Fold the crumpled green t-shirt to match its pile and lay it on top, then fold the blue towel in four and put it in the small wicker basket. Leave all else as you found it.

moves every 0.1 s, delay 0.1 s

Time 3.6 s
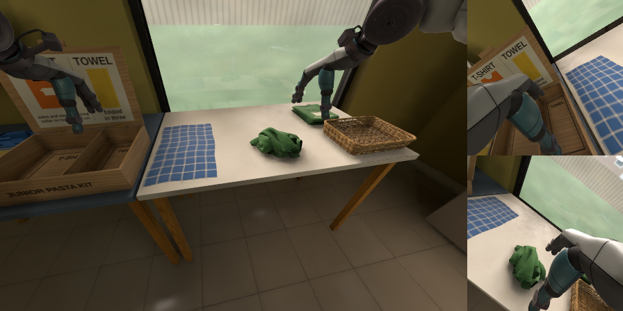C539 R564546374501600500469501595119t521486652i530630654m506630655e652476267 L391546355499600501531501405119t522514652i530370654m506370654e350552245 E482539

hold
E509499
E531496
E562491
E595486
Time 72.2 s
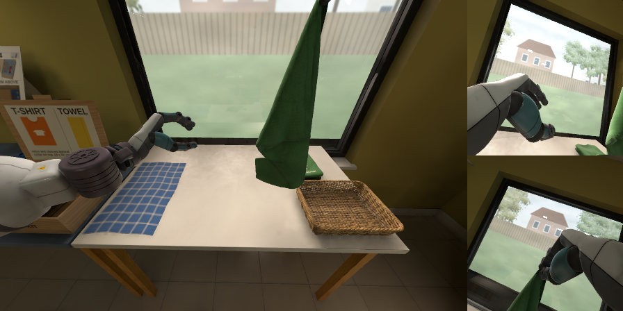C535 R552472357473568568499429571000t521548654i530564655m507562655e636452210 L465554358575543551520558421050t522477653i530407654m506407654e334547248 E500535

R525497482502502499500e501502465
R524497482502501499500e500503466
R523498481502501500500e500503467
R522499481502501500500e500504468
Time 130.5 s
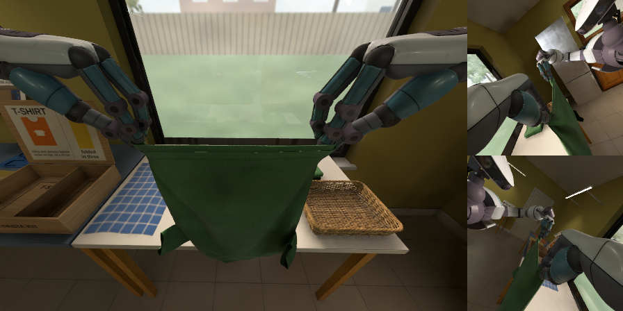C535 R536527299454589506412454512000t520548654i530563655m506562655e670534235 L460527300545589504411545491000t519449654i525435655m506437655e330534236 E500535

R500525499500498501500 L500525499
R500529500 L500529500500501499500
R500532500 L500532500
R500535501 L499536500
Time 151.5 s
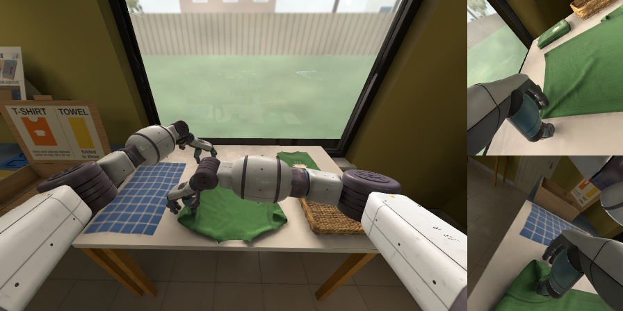C535 R450637346500600500404500528055t521520653i530596655m506596655e587578317 L459636432498600507407501464045t522475653i531409655m506409654e404571316 E500535

Rt500503500i500498500m500498500 Lt500499500i499504499m500502500
Rt500506500i500495500m500495500 Lt500495500i499507499m500505500
Ri500495500m500495500
Rt500505500i500495500m500495500 Lm500505500
Rt500504500i500495500m500495500 Lt500496500i500504500m500505500
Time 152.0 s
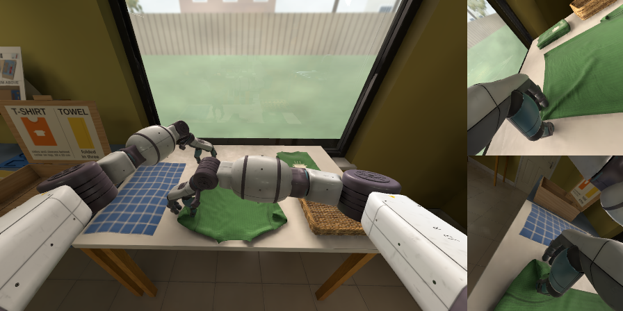C535 R450637346500600500404500528045t521525653i530591655m506591655e587578317 L459636432498600507407501464036t522471653i530414654m506414654e404571316 E500535

Rt500504500i500495500m500495500 Li500504500m500505500
Rt500504500i500495500m500495500 Lt499496500i500504500m500505500
Rt500504500i500495500m500495500 Lt499496500i500504500m500505500
Rt500504500i500495500m500495500 Lt500496500i500504500m500505500
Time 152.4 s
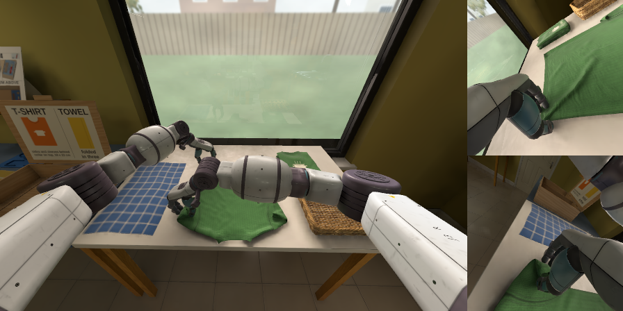C535 R450637346500600500404500528035t522530653i530585655m506585655e587578317 L459636432498600507407501464028t521467653i529418654m506420654e404571316 E500535

Rt500505500i500495500m500495500 Lt500496500i500504500m500505500
Rt500505500i500495500m500495500 Lt500496500i500504500m500505500
Rt500505500i500494500m500494500 Lt500496500i500504500m500505500
Rt500505500i500494500m500494500 Lt500496500i500504500m500505500
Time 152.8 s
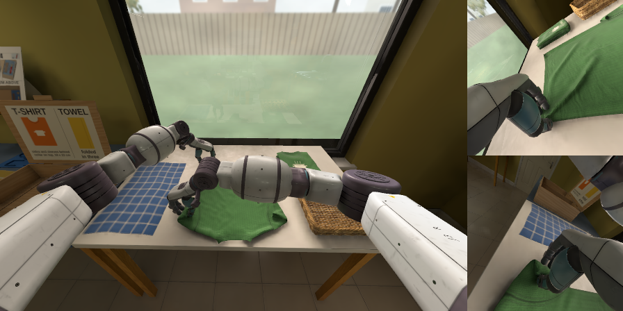C535 R450637346500600500404500528025t522534653i530580655m506580655e587578317 L459636432498600507407500464019t521463653i529421654m506425654e404571316 E500535

Rt500505500i500494500m500494500 Lt500496500i500504500m500505500
Rt500505500i500494500m500494500 Lt500496500i501504500m500505500
Rt500505500i500494500m500494500 Lt500496500i501504500m500505500
Rt500505500i500494500m500494500 Lt500496500i500504500m500505500
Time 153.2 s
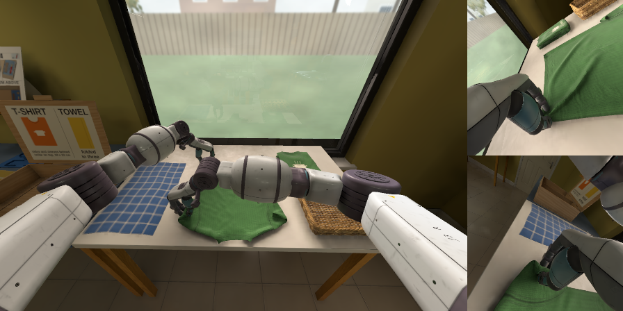C535 R450637346500600500404500528011t522541654i530572655m506572655e587578317 L459636432498600507407500464008t522458653i530426654m506432655e404571316 E500535

Rt500506500i500493500m500494500 Lt500496500i500504500m500505500
Rt500506500i500493500m500494500 Lt500495500i500504500m500505500
Rt500506500i500493499m500494500 Lt500495500i500504500m500504500
Rt500507499m500495499 Lt500495500i500504500
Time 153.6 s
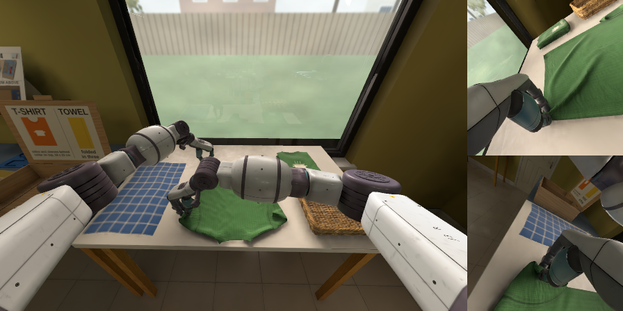C535 R450637346500600500404500528000t522545654i530566656m506566655e587578317 L459636432498600507407500464000t522454653i530430654m506437655e404571316 E500535

Rt500505499m500498499 Lt500494499i500505500
Rt501514495i499489496m500495497 Lt500493499i500499500
Rt502524491i499483493m501492496 Lt500488496i500506497m501505497
Rt503531488i499478491m501490495 Lt502478493i499513495m501508496
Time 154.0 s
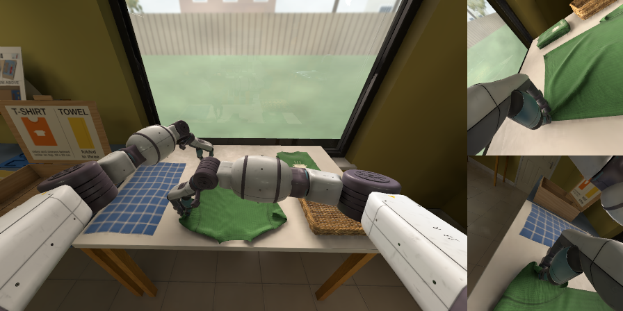C535 R450637346500600500404500528000t522546654i530565656m506562654e587578317 L459636432498600507407500464000t522452654i530432655m505437656e404571316 E500535

Lt503471488i499519493m501511494
hold
hold
Li499518492
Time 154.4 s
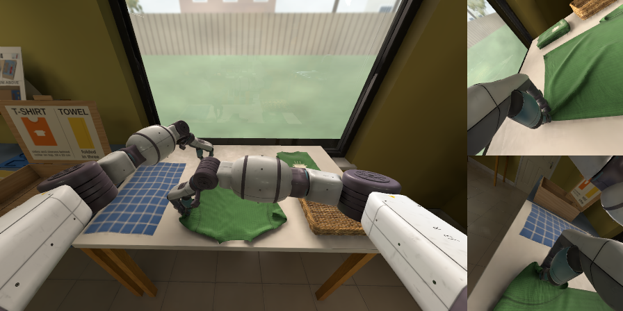C535 R450637346500600500404500528000t520546654i525565655m506560654e587578317 L459636432498600507407500464000t522450654i529432655m505439655e405571316 E500535

hold
hold
R499501500
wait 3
R501498501 L499503500
R502494500 L500501500
R503490499 L501497501
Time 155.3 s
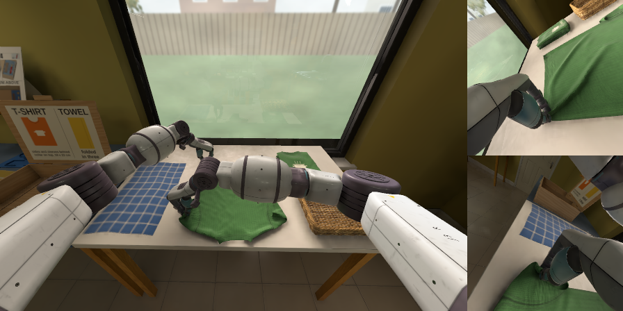C535 R450636346500600500404500528000t520546654i525565655m506560654e587577317 L459636431498600506407500464000t522450654i529432655m505439655e404571316 E500535

R503486499 L502493500
R503484499 L503490500
R504484498 L502490500
R504485498 L503490500
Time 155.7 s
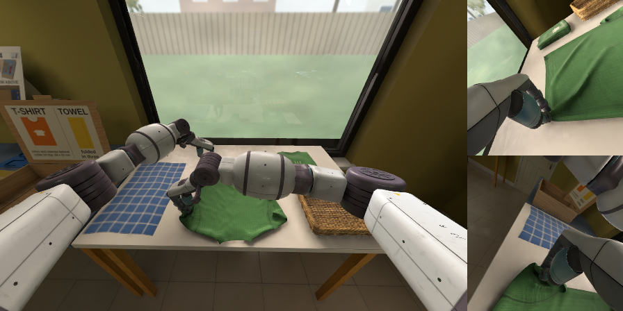C535 R451631345499600500404499528000t520546654i525565655m506560654e589575317 L460633431497600506407500464000t522450654i529432655m505439655e404570316 E500535

R503485499e503489503 L503491500
R503488499 L503492500
R502491499 L502495500
L501497500
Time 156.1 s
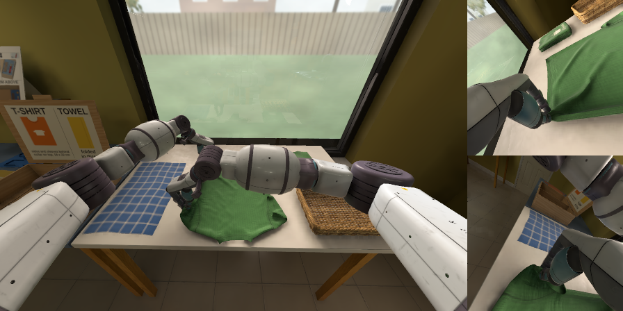C535 R453624345499600500404499528000t520546654i525565655m506560654e591570317 L462629431497600506407500464000t522450654i529432655m505439655e403568316 E500535

hold
hold
hold
R501500500
hold
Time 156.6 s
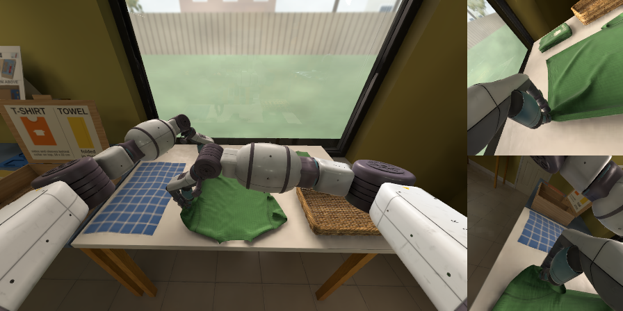C535 R453623345500600500404500528000t520546654i525565655m506560654e591570317 L462628431497600506407500464000t522450654i529432655m505439655e403568316 E500535

R504497500 L502498500
R508493500 L505496500e501495502
R514489499 L509493500e502493502
R518487499 L513491500
